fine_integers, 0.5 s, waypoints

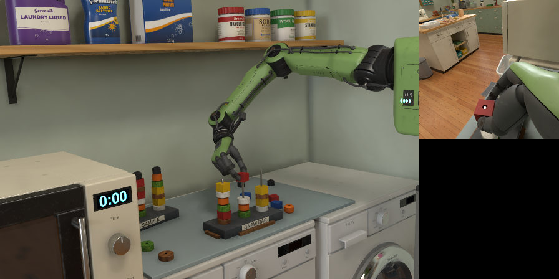R 391 -391 167, -26 58 -77, 91 41 0, 14, tips 16 25 124, 16 64 125, 7 45 63, -10 43 56. Base. Camera 1114 745 508, -47 -86 -17, -87 49 -5
39126,-39136,16685,-13656,-21163,-4875,1390,1559,2545,12388,1594,6397,12508,689,4473,6316,-1034,4306,5586,0,0,0

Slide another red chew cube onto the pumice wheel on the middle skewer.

39028,-39311,12285,-16372,-19503,-5876,0,1659,4162,11980,1732,4871,12026,691,4479,6313,-1032,4310,5579,-2,0,4
